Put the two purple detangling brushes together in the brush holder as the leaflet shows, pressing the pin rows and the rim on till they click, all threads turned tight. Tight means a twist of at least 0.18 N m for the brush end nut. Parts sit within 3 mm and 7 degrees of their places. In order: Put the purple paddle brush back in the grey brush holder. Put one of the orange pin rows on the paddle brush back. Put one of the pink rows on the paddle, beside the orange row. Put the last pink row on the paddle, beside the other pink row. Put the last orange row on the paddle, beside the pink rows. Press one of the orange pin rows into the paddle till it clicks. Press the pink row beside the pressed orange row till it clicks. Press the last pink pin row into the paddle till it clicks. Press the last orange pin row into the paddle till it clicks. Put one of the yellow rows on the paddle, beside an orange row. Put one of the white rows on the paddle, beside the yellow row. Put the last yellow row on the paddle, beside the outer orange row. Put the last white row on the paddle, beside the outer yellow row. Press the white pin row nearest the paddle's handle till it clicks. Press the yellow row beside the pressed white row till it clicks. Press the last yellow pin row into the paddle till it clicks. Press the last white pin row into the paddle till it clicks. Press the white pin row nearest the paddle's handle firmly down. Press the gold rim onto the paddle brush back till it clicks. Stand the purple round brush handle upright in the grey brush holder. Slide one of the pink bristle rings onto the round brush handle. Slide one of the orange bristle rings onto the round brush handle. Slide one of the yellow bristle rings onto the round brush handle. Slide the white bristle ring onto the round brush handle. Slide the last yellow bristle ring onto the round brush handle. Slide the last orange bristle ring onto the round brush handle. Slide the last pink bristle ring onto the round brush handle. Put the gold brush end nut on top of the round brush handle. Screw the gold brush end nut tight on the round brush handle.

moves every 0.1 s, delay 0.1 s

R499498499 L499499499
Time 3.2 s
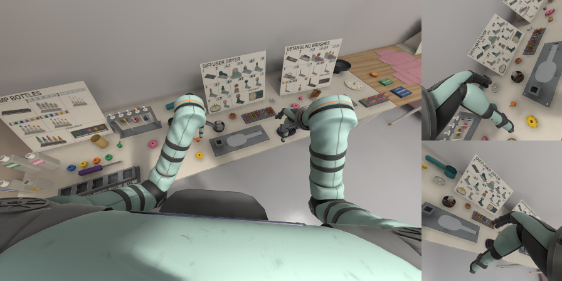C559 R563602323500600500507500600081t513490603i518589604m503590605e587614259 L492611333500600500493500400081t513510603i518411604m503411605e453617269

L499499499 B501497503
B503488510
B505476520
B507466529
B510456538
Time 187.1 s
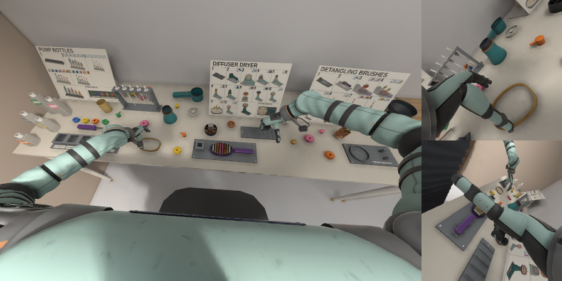C560 R563637341500600500400500509000t604516535i516528563m504529562e617564282 L414657342500600499492499400081t513510603i518411604m503410605e379588257

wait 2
L501505498501502500500
L502512497501503500500
L502517497500504500500
L502520497500504500500
R500499499 L502518497501503500500
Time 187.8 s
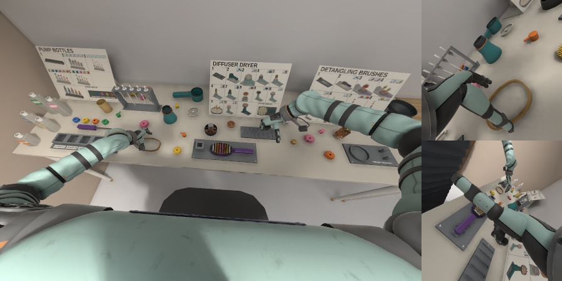C560 R563637341500600500400500509000t604516535i516528563m504529562e617564282 L415663342500600500487500401081t513510603i518411604m503410605e381590257

L501514498
L501509498
L500504499
L500501499
hold
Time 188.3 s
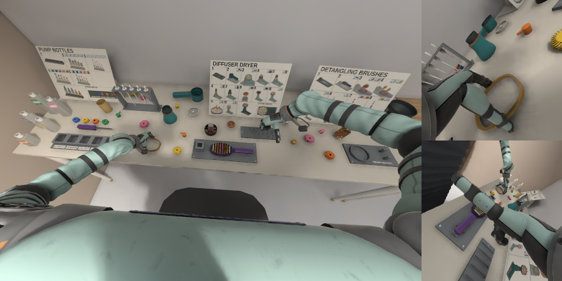C560 R563637341500600500400500509000t604516535i516528563m504529562e616564282 L416670341500600501485501401081t513510603i518411604m503410605e383594258

hold
Lt500498501i500502501m500503500
Lt500495501i500505501m500505500
Lt500496501m500505500
Lt500494500i500505500m500505500
Lt500499500i500501500m500505500
Lt500498500i500501500m500501500
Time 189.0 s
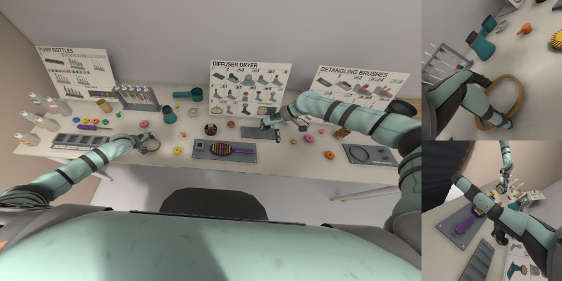C560 R563637341500600500400500509000t604516535i516528563m504529562e617564282 L416670341500600501485501401078t513506604i518416605m503416605e384594258

Lt500482503i500511502m500505501
Lt501465501i499522502m500510500
Lt502454496i499529500m500515499
Li499529500m500516499
Li499530500
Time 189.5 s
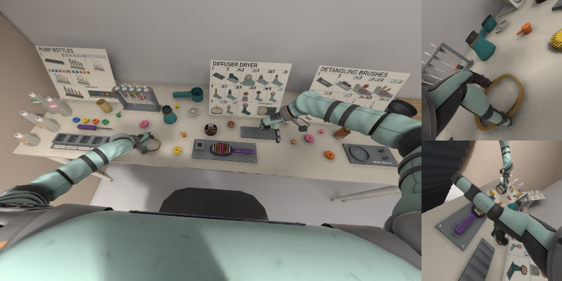C560 R563637341500600500400500509000t604516535i516528563m504529562e617564282 L416670341500600501485501401074t513503605i518417605m503416605e384594258

hold
hold
R508499498 L500492499
R517499497 L500485499
R530498497 L503475499500499501500
R542498497 L507468498
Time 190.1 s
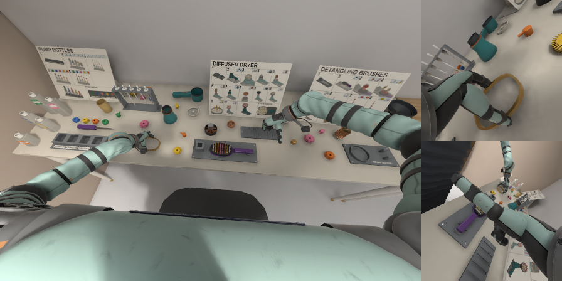C560 R567638340500600500400500509000t604516535i516528563m504529562e618564280 L416667341500600501485501401074t513503605i517417605m503416605e383592257

R549499495 L518472497500498500500
R550499495 L530481496499497500500
R549499496e506497493 L541489496
R545499497e503500496 L548496496
R534498498e501506496 L550499496
